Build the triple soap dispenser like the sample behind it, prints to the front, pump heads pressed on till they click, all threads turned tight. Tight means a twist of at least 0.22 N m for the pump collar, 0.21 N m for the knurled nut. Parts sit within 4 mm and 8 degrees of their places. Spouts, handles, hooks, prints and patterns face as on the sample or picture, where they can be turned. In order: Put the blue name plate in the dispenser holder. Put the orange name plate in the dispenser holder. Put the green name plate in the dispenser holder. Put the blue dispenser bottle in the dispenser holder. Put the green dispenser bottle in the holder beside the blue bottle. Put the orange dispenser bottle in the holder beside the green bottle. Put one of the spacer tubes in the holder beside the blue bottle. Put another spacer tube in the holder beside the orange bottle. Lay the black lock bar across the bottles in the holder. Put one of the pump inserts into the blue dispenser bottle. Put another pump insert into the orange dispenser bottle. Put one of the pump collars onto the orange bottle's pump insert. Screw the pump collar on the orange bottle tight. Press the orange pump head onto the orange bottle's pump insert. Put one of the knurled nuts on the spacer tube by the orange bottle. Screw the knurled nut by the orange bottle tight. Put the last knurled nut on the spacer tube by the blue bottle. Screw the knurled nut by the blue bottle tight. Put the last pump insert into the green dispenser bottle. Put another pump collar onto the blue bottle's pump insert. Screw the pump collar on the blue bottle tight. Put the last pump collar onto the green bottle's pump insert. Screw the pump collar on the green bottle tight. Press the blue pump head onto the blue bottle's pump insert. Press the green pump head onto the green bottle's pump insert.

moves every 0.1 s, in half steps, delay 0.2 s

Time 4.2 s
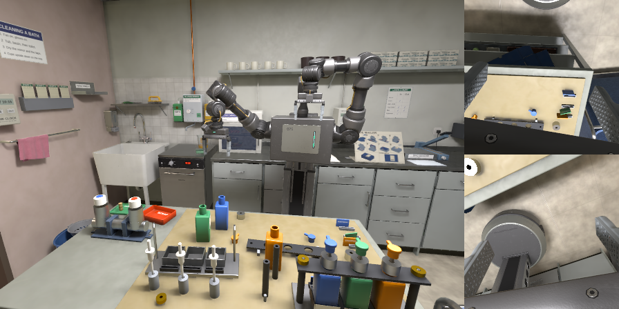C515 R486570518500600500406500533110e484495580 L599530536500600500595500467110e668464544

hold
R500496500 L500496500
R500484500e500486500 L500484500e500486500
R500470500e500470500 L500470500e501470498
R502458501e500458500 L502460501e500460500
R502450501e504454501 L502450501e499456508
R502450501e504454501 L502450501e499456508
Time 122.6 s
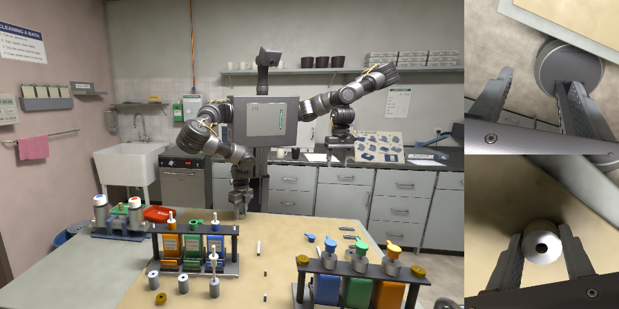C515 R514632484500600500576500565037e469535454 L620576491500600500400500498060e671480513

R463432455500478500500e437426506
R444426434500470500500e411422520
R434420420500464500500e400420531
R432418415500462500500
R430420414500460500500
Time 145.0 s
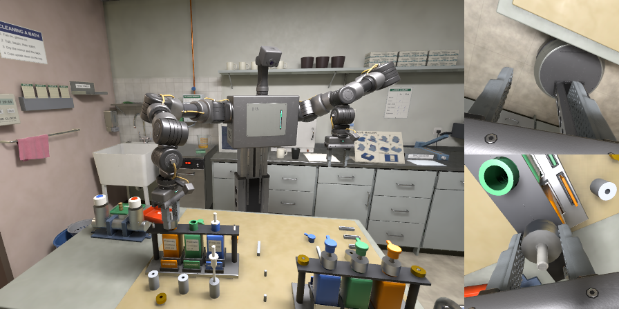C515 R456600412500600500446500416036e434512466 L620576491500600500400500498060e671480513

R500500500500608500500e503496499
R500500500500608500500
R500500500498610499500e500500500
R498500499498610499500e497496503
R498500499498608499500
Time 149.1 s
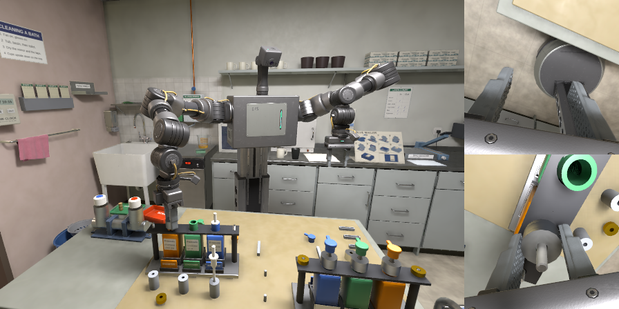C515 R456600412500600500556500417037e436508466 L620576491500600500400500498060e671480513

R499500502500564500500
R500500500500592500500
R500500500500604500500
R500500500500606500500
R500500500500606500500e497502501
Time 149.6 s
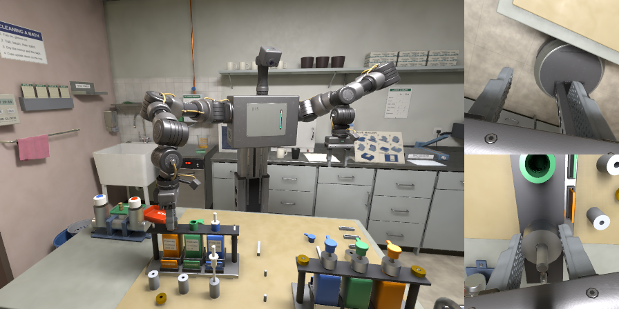C515 R456600412500600500494500400037e434511466 L620576491500600500400500498060e671480513

R500500500500606500500
R500500500500606500500e497502501
R500500500500606500500e500498500
R500500500500606500500e500498500
R500500500500606500500e500498500
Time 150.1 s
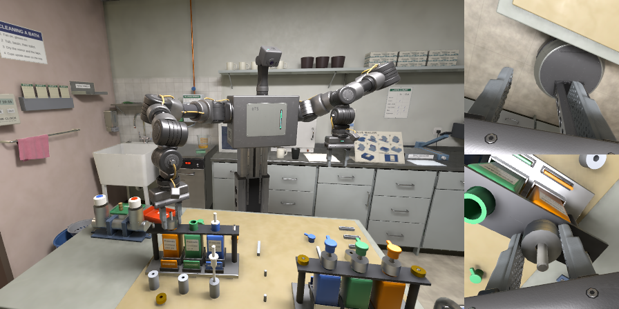C515 R456600412500600500413500451037e434512466 L620576491500600500400500498060e671480513

R500500500498608499500
R500500500498604499500e495508502
R498500499500568500500
hold
R500500500500506500500
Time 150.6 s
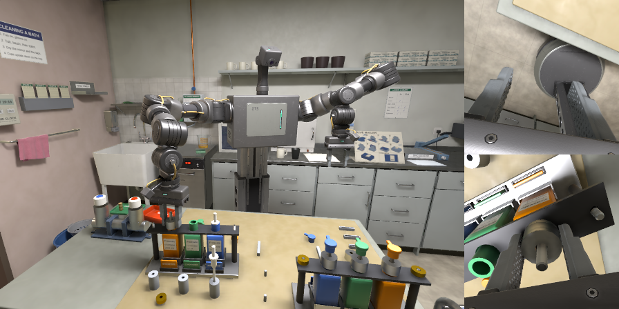C515 R456600412500600500406500534037e434513466 L620576491500600500400500498060e671480513

R499500502500504500490
hold
R499500502500504500510
hold
hold
hold
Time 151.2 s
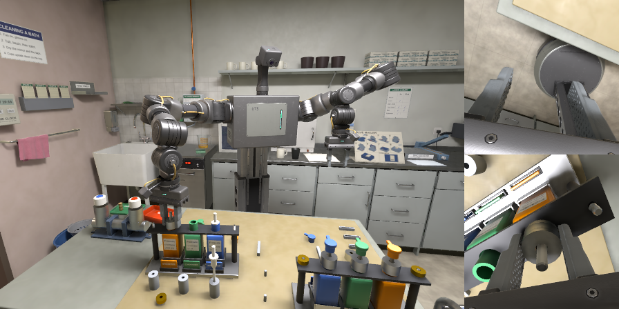C515 R456601412500600499406500535046e433513466 L620576491500600500400500498060e671480513

R501494498
R502472501e501472503
R503450503500496500500e503458503
R507448515500482500500e492464510
R511460529500466500500e484468516
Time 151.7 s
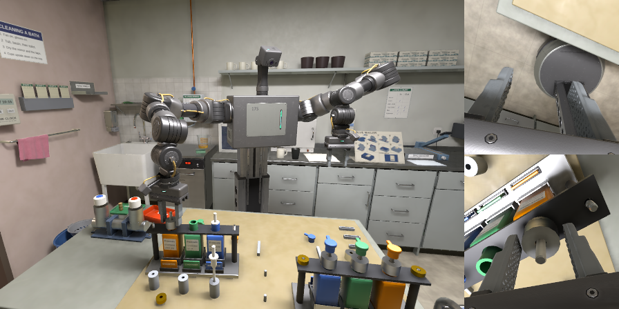C515 R456595412500600500406500535046e434509467 L620576491500600500400500498060e671480513

R520480545500444500500e478472520
R529498557500424500500e476482519
R536512561502410501500e483494513
R545520560502402501500e492500506
R551530556500400500500e500502500
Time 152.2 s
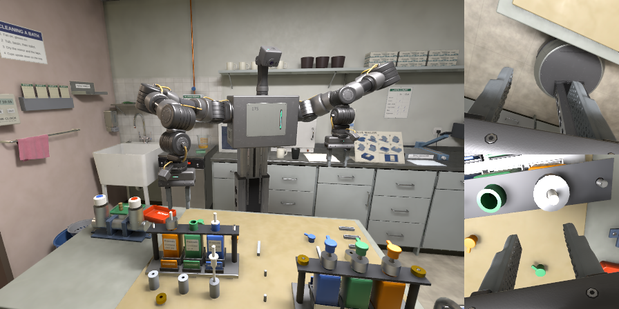C515 R463591425499600499403499477046e428503471 L620576491500600500400500498060e671480513

R553534550500400500500e509504493
R557536543503400499500e520508484
R560538535503400499500e531510477
R564544530500400500500e541510472
R568546524500400500500e552516467
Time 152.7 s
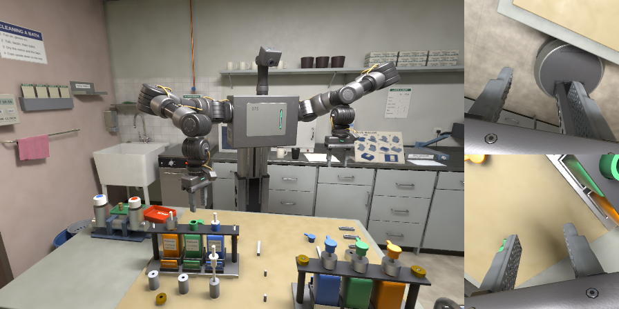C515 R477600438500600500462500407046e432504468 L620576491500600500400500498060e671480513

R573552517500400500500e561520464
R575558511500400500500e570526463
R575562503500402500500e574542464
R573566496500406500500e570556469
R563560494501424498500e561546477
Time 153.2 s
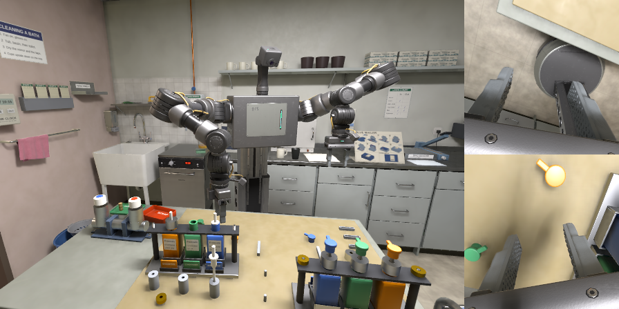C515 R497615442499600500553501415046e450511458 L620576491500600500400500498060e671480513

R546546495501446498500
R525524496498470499500
R506508500
hold
hold
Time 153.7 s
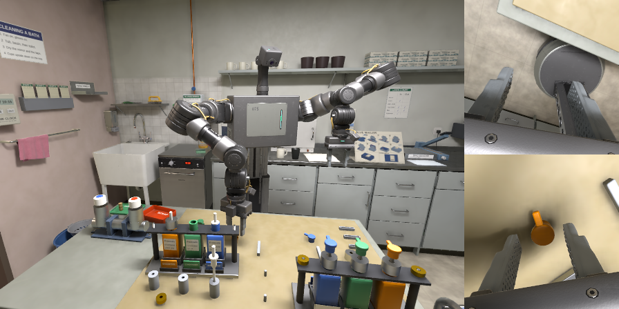C515 R508626441500600500584500446046e461519455 L620576491500600500400500498060e671480513

hold
hold
R496520492500496500500e496524501 Le502500501
R491540489500492500500e493546502
R492542493
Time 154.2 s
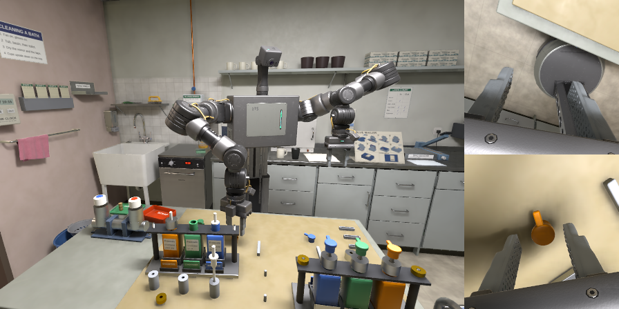C515 R507627440500600500585500447046e461521455 L620576491500600500400500498060e671480513

R497532497
R500518500
R502506501
hold
R500500500500500500460
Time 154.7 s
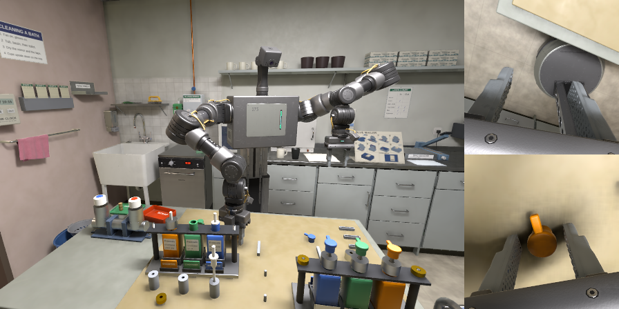C515 R506635439500600500586500449046e461527455 L620576491500600500400500498060e671480513

R500500500500500500460
R500500500500500500460
R500498500500500500460
R500498500500500500471
hold
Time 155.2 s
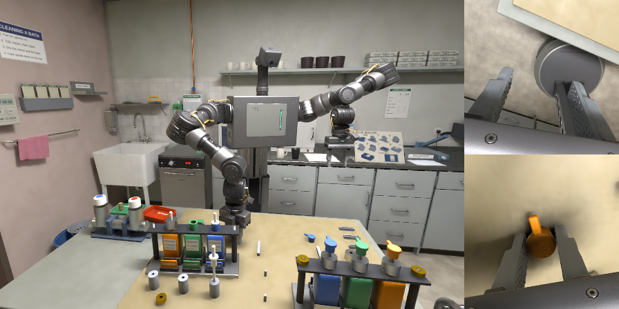C515 R507634439500600500586500449026e461527455 L620576491500600500400500498060e671480513

hold
hold
R498472499
R496440499500506500500
R484416490500526500500
R468408483500550500500
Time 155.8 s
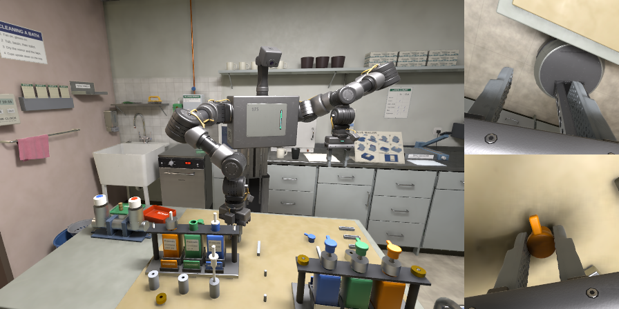C515 R506628438500600500585500447026e459523455 L620576491500600500400500498060e671480513

R450406472502574501500e452444517
R440412466502592501500e450450521
R437418461500598500500e454460522
R438426464500598500500e461462522
R438430464500598500500e469456521
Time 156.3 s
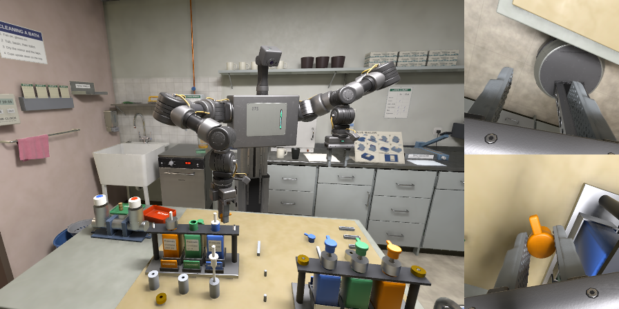C515 R493604431500600500529500404026e446510460 L620576491500600500400500498060e671480513

R438436464502600501500e474462519
R438442464502598501500e481462517
R437450461500598500500e487468514
R437458461500598500500e489474513
R437468461500598500500e495480509
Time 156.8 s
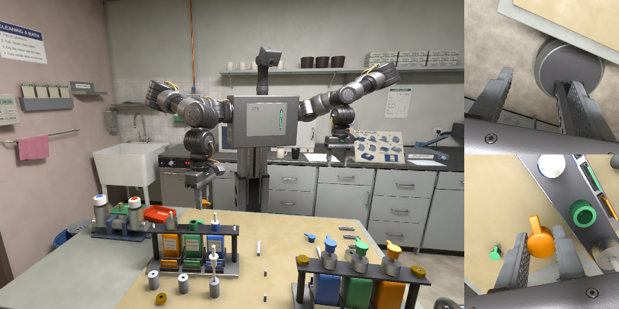C515 R476587421500600500440501420026e439499465 L620576491500600500400500498060e671480513

R438480464499596502500
R442494465499592502500
R453506471500574500500
R467514480500554500500
R482510490499528502500
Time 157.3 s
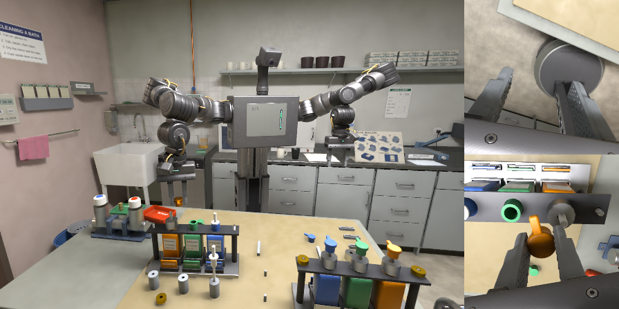C515 R460583411501600500400501492026e438500466 L620576491500600500400500498060e671480513

R496502499499508502500
hold
R502498501
hold
R497502501
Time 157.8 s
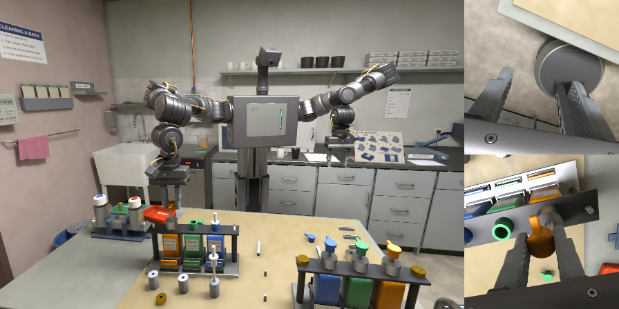C515 R458584410500600500400500505026e438501466 L620576491500600500400500498060e671480513

R494504506
R490508511
R490510511501502498500
R492510510
R496512505500500500500
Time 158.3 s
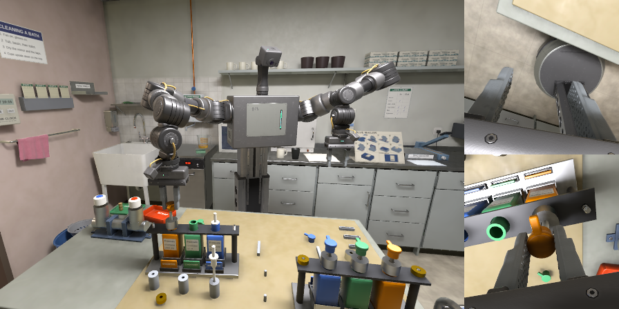C515 R456586412500600500400500505026e435502467 L620576491500600500400500498060e671480513

R499512502
R502508501
hold
R500500500
R498500499
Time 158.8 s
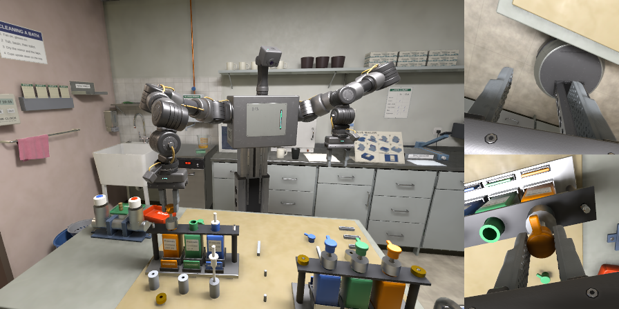C515 R456588412500600500400500505026e434503467 L620576491500600500400500498060e671480513

hold
R503500499
R502502501
hold
R497506501
R498508499
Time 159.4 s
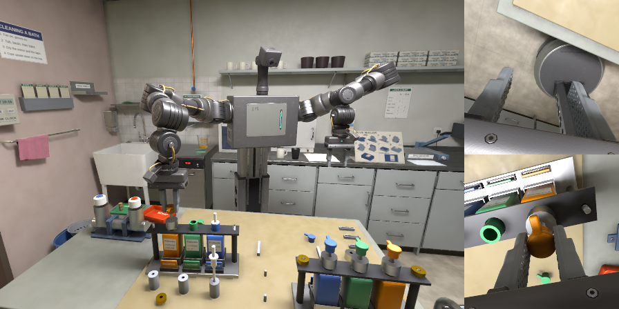C515 R456588412500600500400500505026e434504467 L620576491500600500400500498060e671480513

hold
R500506500
hold
hold
R500512500
R500520500
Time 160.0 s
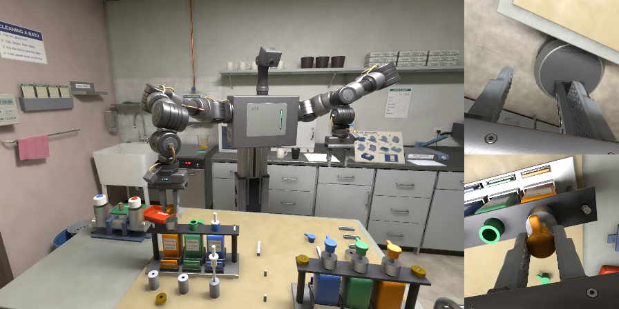C515 R456588412500600500400500505026e434504467 L620576491500600500400500498060e671480513

R498524499
R497526501
R499532502
R497536501e504512495
R497534501
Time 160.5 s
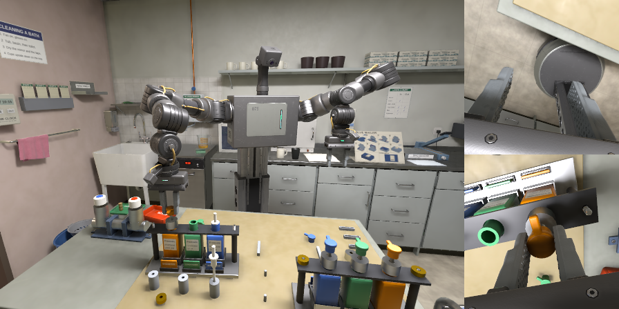C515 R456590412500600499400500506026e434505467 L620576492500600500400500498060e671480513

hold
R497520501
R497510501
R500502500
R500496500
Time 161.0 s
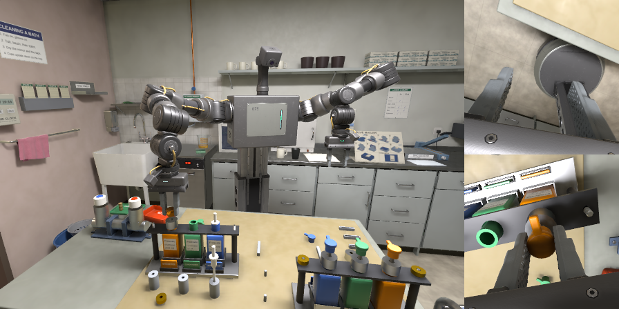C515 R456591412500600499400500505026e434505467 L620576492500600500400500498060e671480513

R499494502
hold
hold
hold
hold
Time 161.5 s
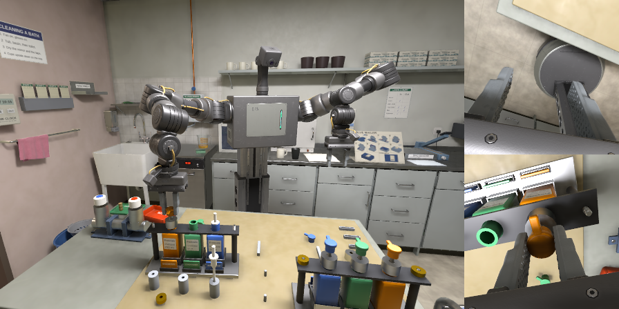C515 R456590412500600500400500505026e434504467 L620576491500600500400500498060e671480513

R500498500
R500496500
hold
hold
hold
R500494500
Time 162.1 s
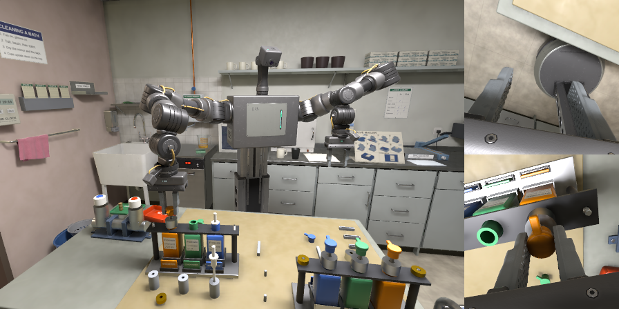C515 R456590412500600500400500505026e434504467 L620576491500600500400500498060e671480513

R500488500
R502484501
R502486501
R499498502
R499508502
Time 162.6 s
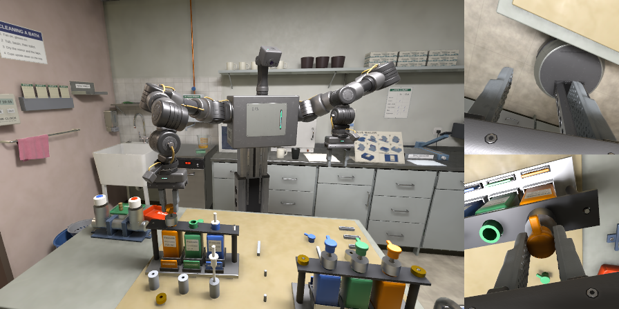C515 R456587412500600500400500505026e435503467 L620576491500600500400500498060e671480513

R500512500
R500512500
R500512500
R500510500
R499512502
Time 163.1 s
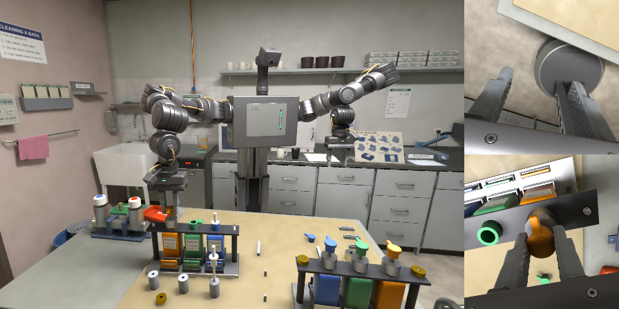C515 R456590412500600500400500505026e434504467 L620576491500600500400500498060e671480513

R499514502
R499520502
R500526500
R498528499
hold
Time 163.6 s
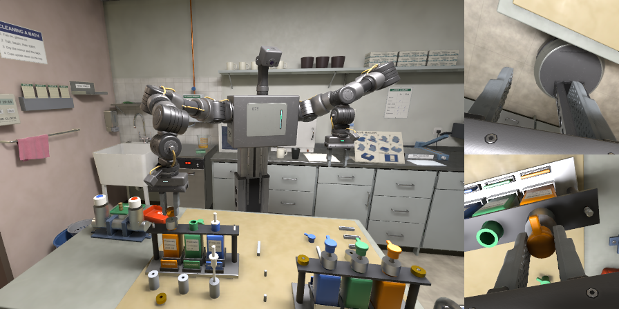C515 R456591412500600499400500505026e434505467 L620576492500600500400500498060e671480513

R497520501
R497510501
R497502501
R499496502
R499494502
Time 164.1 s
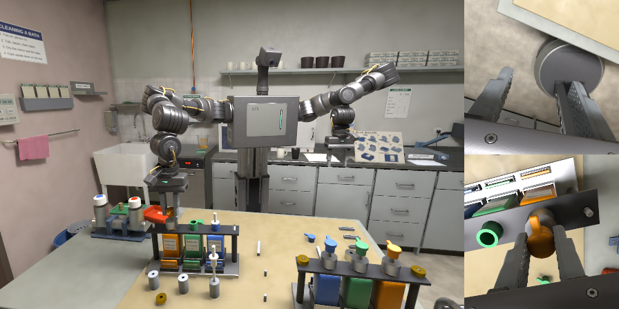C515 R456591412500600500400500505026e434505467 L620576491500600500400500498060e671480513

hold
hold
hold
hold
R500498500
hold
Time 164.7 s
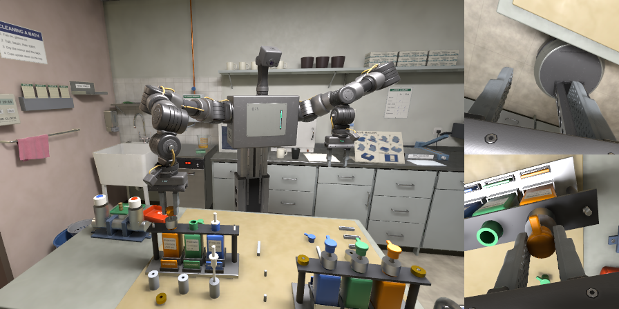C515 R456590412500600500400500505026e434505467 L620576491500600500400500498060e671480513

hold
R502498501500500500512
hold
hold
hold
hold
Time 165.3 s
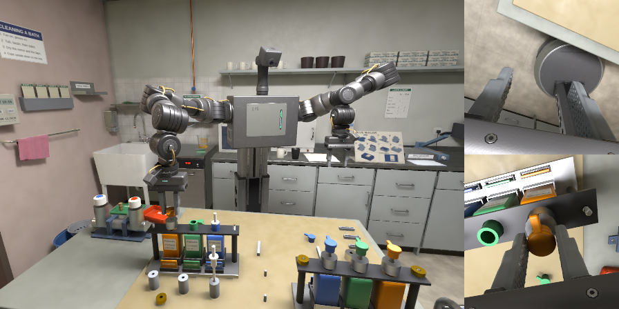C515 R456590412500600500400500505036e434505467 L620576491500600500400500498060e671480513

hold
R499486502
R499464502e502470505
R500450500e508454507
R502446501e511456506
R501460503
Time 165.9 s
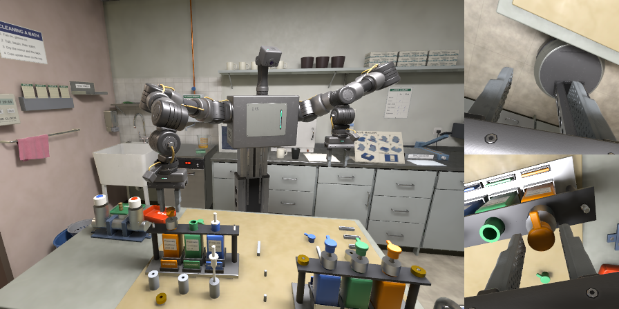C515 R456585412501600500400500505038e435499468 L620576491500600500400500498060e671480513

R500482500
hold
hold
hold
B500500498
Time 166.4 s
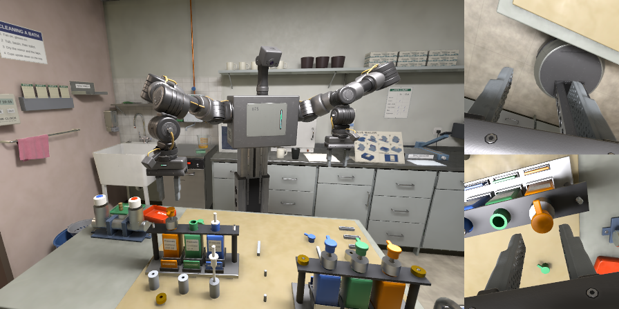C515 R456578412500600500400500505038e436496468 L620576491500600500400500498060e671480513

B500500493
R499500502 B500500486
B500500478
R496502501 B500500470
R496500501 B500500463
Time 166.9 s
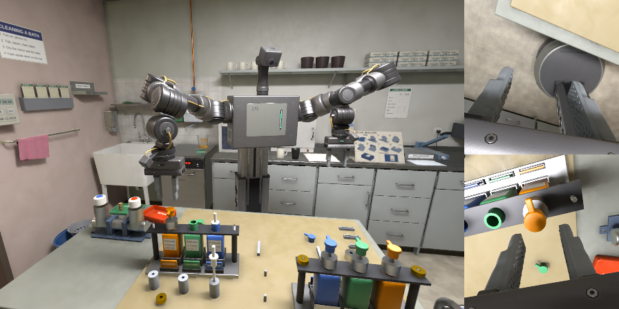C515 R452578415500600500400500508038e432496473 L618576489500600500400500501060e668480508

L498500499 B500500457
L498500499 B500500450
R499500502 B500500445
R497500501 B500500439
B500500434
